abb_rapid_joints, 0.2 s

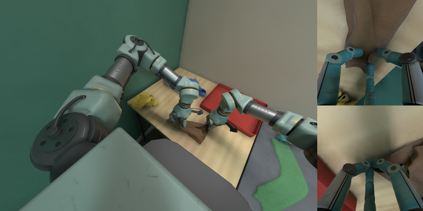R joints 82 8 -102 78 -122 90 100, 522 3 18, 0 -1 -100, -56 83 0, 1, tips 0 -1 147, 3 8 147, -13 6 144. L joints 96 35 -120 115 -115 77 -67, 414 169 41, -7 1 -100, -55 -83 3, 34, tips 0 25 147, 21 -12 146, -22 -13 146. Torso joints 361. Base. Camera 86 50 590, 49 41 -77, 64 -77 0
T_ROB_R: MoveAbsJ [82.2,8.3,-102.1,77.8,-121.9,90.2,100.3], vmax, fine, tool0;
T_ROB_R: g_MoveTo 0.5;
T_ROB_R: Set_thumb [0.0,-1.5,147.0];
T_ROB_R: Set_index [3.3,8.5,147.5];
T_ROB_R: Set_middle [-12.8,6.1,143.6];
T_ROB_L: MoveAbsJ [96.0,35.2,-119.7,115.2,-115.1,77.3,-66.6], vmax, fine, tool0;
T_ROB_L: g_MoveTo 33.8;
T_ROB_L: Set_thumb [0.0,24.8,146.8];
T_ROB_L: Set_index [21.4,-12.3,146.3];
T_ROB_L: Set_middle [-21.7,-12.8,146.1];
Set_torso [360.7];
Set_base [0.0,0.0,0.0];

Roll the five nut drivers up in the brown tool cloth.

T_ROB_R: MoveAbsJ [82.2,8.3,-102.1,77.7,-121.9,90.2,100.3], vmax, fine, tool0;
T_ROB_R: g_MoveTo 2.0;
T_ROB_R: Set_thumb [0.0,9.9,140.6];
T_ROB_R: Set_index [-9.0,-4.9,138.2];
T_ROB_R: Set_middle [-6.0,3.4,140.3];
T_ROB_L: MoveAbsJ [95.8,35.2,-119.7,115.4,-115.4,77.2,-66.4], vmax, fine, tool0;
T_ROB_L: g_MoveTo 25.4;
T_ROB_L: Set_thumb [0.0,19.0,146.8];
T_ROB_L: Set_index [18.3,-10.3,147.3];
T_ROB_L: Set_middle [-18.2,-10.7,146.7];
Set_base [0.1,0.1,0.0];
